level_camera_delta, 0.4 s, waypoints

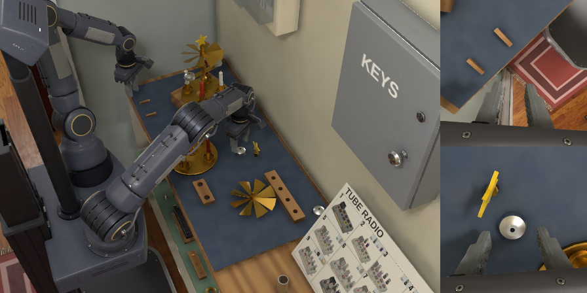R 33 1329 1265, -1 100 0, -61 -1 -80, 55. L -350 1250 1465, 0 100 0, -44 -1 -90, 27. Base. Camera 1386, -2 73 69, 100 3 0

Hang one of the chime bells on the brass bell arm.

R501536500500499500500 L500500500
